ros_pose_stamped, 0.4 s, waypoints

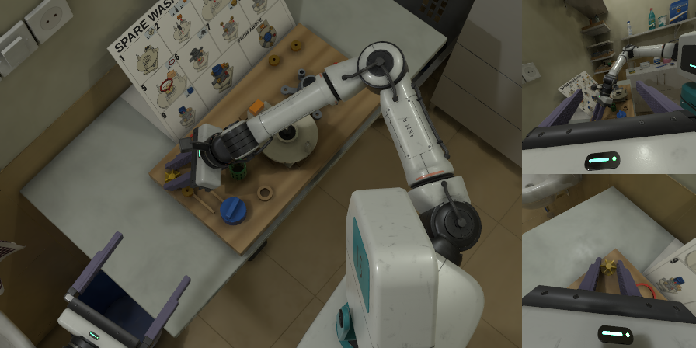R 595 -95 50, 52 35 -78, 57 -82 0, 37. L 432 108 328, 7 -100 -7, -99 -6 -9, 128. Camera 90 216 1493, 22 -28 -93, -81 -58 -2
right_pose: {position: {x: 0.5953, y: -0.0955, z: 0.0500}, orientation: {x: -0.901, y: -0.280, z: -0.317, w: 0.098}}
right_gripper: {position: 0.0367}
left_pose: {position: {x: 0.4318, y: 0.1076, z: 0.3284}, orientation: {x: 0.510, y: -0.524, z: 0.520, w: 0.441}}
left_gripper: {position: 0.1280}

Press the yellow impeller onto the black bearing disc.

right_pose: {position: {x: 0.5927, y: -0.0991, z: 0.0675}, orientation: {x: -0.902, y: -0.276, z: -0.317, w: 0.097}}
right_gripper: {position: 0.0000}
left_pose: {position: {x: 0.4319, y: 0.1075, z: 0.3284}, orientation: {x: 0.510, y: -0.525, z: 0.520, w: 0.442}}
